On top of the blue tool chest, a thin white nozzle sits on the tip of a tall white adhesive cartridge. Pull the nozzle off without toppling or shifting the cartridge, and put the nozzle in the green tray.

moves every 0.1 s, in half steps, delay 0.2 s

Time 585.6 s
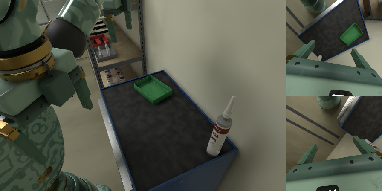C542 R463556298500600501539499592110e406524259 L477559408501600500539500592110e453536347

hold
L506502494
L516506484499500497500
R498500499 L529512472499498496500
L541518462498498493460
L553524451497498490500
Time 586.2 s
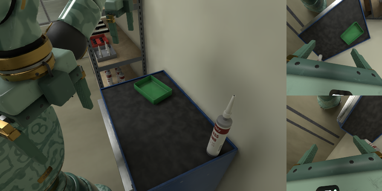C542 R464556298500600501539499592110e406524259 L480560406502600500539500592110e454537346

L562528444496496488500e507538475
L571530438495494485500e507542475
L576532434493494483500e507546475
L578534434492494480500e509554475
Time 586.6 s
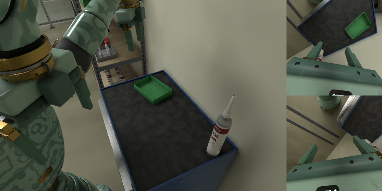C542 R463556298500600501539499592110e406524259 L492566395509600498536499593070e455545341

L579536432493494478500e512562479
L579536432493492478500e514570484
L581536433493492478500e515572488
L582536436493494478500e518578498
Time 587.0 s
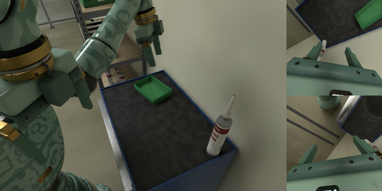C542 R463556298500600501539499592110e406524259 L510573380523597494532498595070e457556336

L581534438491494478500e522592510
L578538441493494478500e523592519
L575536444494494481500e520586526
L569534450493494483500e523580538
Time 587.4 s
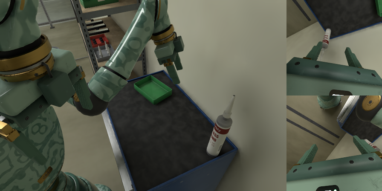C542 R463556298500600501539499592110e406524259 L527581366538592491526499596070e461574336

L561532458495496485500
R499498502 L552530467495498490500
L545528474494498492500
L536524481496498492500
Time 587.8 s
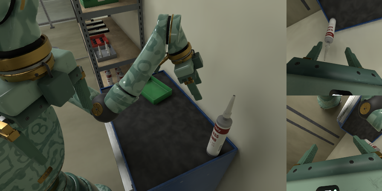C542 R464556298500600501539499592110e406524259 L543589354548587490523499597070e467592345

L529520489498498493500
L519512494
hold
hold
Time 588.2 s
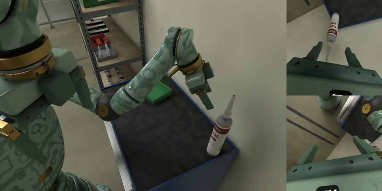C542 R464556298500600501539499592110e406524259 L550594351551585489521500598070e468595348

hold
hold
hold
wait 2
L497496501
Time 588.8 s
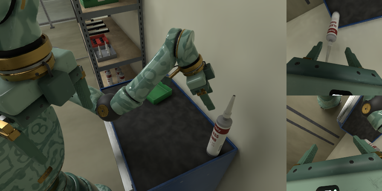C542 R464556298500600501539499592110e406524259 L550594351552585489521500598070e468595348

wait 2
L500500500
L506508494
L515516486
L526524481
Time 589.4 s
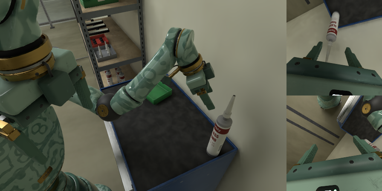C542 R464556298500600501539499592110e406524259 L550594351552585489521500598070e468595348

L533530480
L536530483
L537526485499502497472
L534520489
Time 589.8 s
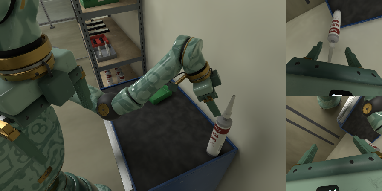C542 R464556298500600501539499592110e406524259 L556599347551585489521500598070e468594349

L530516494
L523510495
L517504495
hold
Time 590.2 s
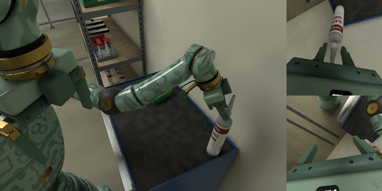C542 R464556298500600501539499592110e406524259 L563604345552585488522500598042e470591351

L503500499
L500498500
hold
hold
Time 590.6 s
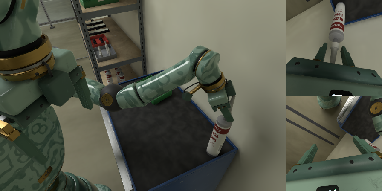C542 R464556298500600501539499592110e406524259 L566605344552585488522500598042e471589353

hold
L498500499500500500460
L498500499500500500460
L499498502500500500473
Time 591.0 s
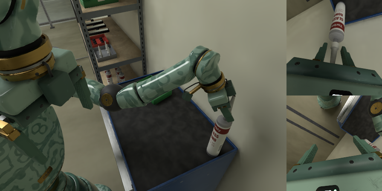C542 R464556298500600501539499592110e406524259 L566605344552585488522500597041e471589353

L499498502
L500496500
L498492499
L497488501
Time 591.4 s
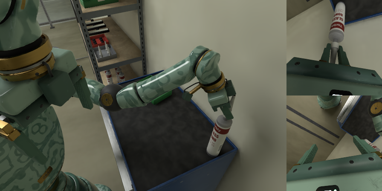C542 R464556298500600501539499592110e406524259 L566605344552585488522500597022e471589353

L500482500
L500476500
L498472499
L498472499
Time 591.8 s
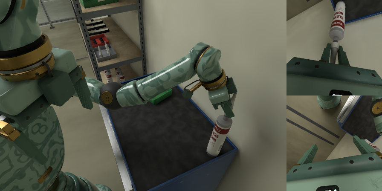C542 R464556298500600501539499592110e406524259 L566602344552585488522500598022e471587353

L498474499
L499480502
L499490502
hold
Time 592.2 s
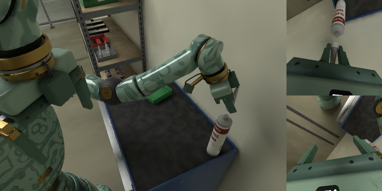C542 R464556298500600501539499592110e406524259 L566596344552585488522500598022e472583354

hold
L492498512
L484498526500498500500
L475498540
L469498553500498500500e501542509
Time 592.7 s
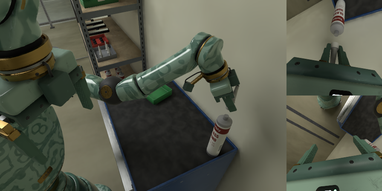C542 R464556298500600501539499592110e406524259 L565596345552585488522500598022e472583354

L462500567499496502500e499546515
L458504578501494503500
L453506585501494503500
L449508590499494502500
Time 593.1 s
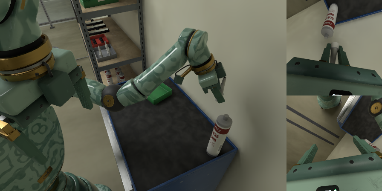C542 R464556298500600501539499592110e406524259 L559595356553584489520500598022e471592355

L449512590499492502500
L449516590502492501500e495526509
L449518590502492501500e495504485
L447522590501492503500e495492479
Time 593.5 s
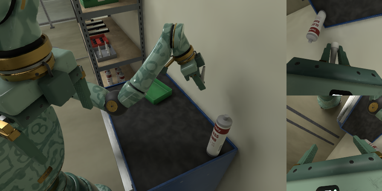C542 R464556298500600501539499592110e406524259 L548598375553584491515501599022e471601358

L448526588501490503500e498488487
L450528588501490503500e501488496
L450532588501490503500e504498508
L450536588502490501500
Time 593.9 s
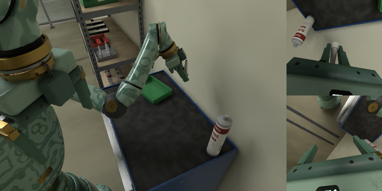C542 R463556298500600501539499592110e406524259 L537603397554584495509500600022e470601355

L450538586502490501500
L452540583499492502500
L452546581499492502500
L453550579502490501500
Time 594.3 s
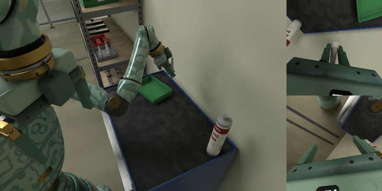C542 R464556298500600501539499592110e406524259 L526611416553585499502500600022e471603361

L456554578502492501500
L458556572500492500500
L460558564500492500500
L465560558500494500500
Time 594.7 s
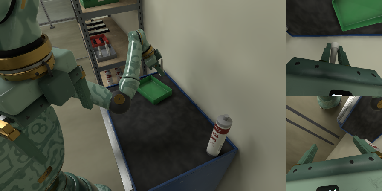C542 R464556298500600501539499592110e406524259 L517623433553585502496500600022e471611371

L470558549500496500500
L475554540500496500500
L480550531500496500500
L486542523
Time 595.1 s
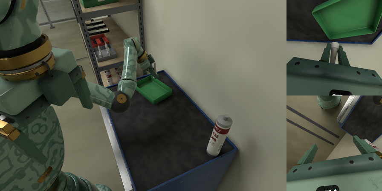C542 R464556298500600501539499592110e406524259 L510636445553585504492500600022e467619378

L488534517502498501500
L492528512
L494516504500498500500
hold
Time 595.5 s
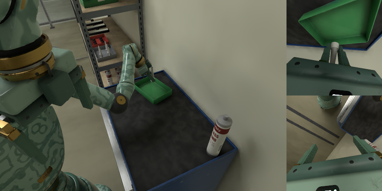C542 R464556298500600501539499592110e406524259 L508644450552585505490500600022e465622380

hold
L500498500
L500500500
L500512500
L498524499
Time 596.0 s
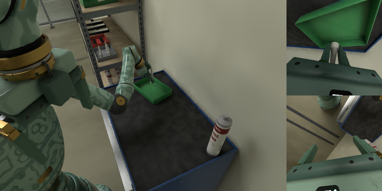C542 R464556298500600501539499592110e406524259 L507647450552585505490500599022e465623380

L498534499501500498500
L497540501
L498540499
L500538500
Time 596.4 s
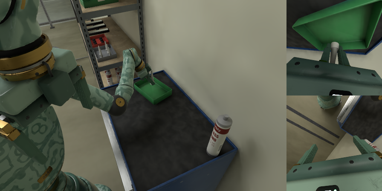C542 R464556298500600501539499592110e406524259 L507651450553585505490500599022e464625379

L500532500
L498526499
L498518499
L498512499e493510502
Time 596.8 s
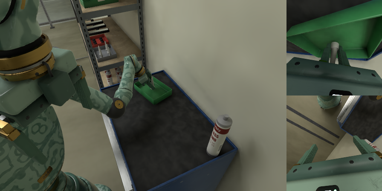C542 R464556298500600501539499592110e406524259 L507660450553585505490500599022e462627378

L498506499
hold
hold
L500498500500500500534
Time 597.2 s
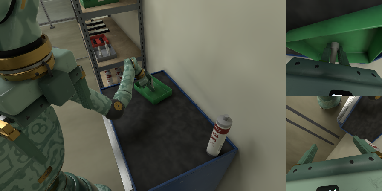C542 R464556298500600501539499592110e406524259 L507663450553585506490500599022e460629378

hold
hold
hold
L496494501
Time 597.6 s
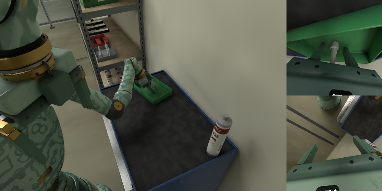C542 R464556298500600501539499592110e406524259 L507663450553585506490500599056e460629378

L490484499
L484472498
L480460497
L475448498
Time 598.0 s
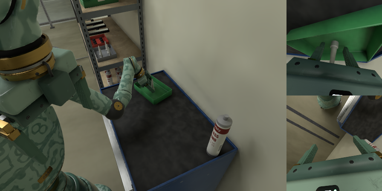C542 R464556298500600501539499592110e406524259 L506661450553585506490500599056e460629378

L473438497
L472428496
L471422498e530458506
L473426499e550422496
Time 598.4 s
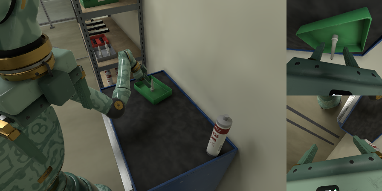C542 R464556298500600501539499592110e406524259 L499647449553585506489500599056e462627379

L478432496500502500500e557396488
L480440495500502500540e548398489
L484448498499500502540e531418496
L485456499499500502540e519440500
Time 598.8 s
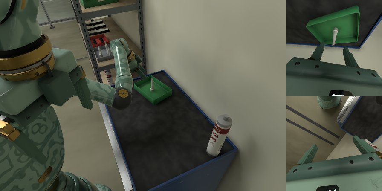C542 R464556298500600501539499592110e406524259 L495633449554584506490500599056e470613377

L487462500499500502514
L492476499
hold
L500496500
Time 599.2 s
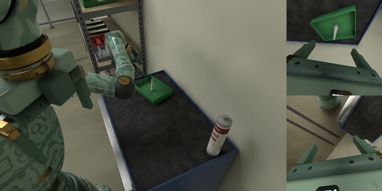C542 R463556298500600501539499592110e406524259 L491625449553585506490500599110e476598377

hold
hold
hold
hold
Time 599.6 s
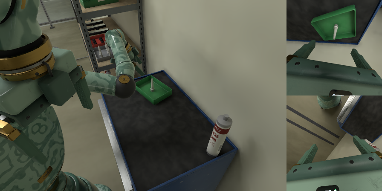C542 R464556298500600501539499592110e406524259 L492624449553585506490500599110e476597377

hold
hold
hold
hold
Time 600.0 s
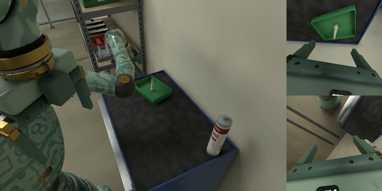C542 R464556298500600501539499592110e406524259 L492624449553585505490500599110e476597377

hold
hold
hold
hold
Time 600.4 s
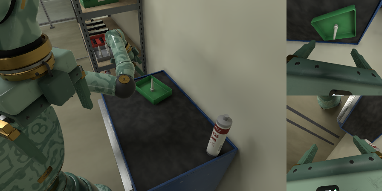C542 R464556298500600501539499592110e406524259 L492624449553585505490500599110e476597377

done
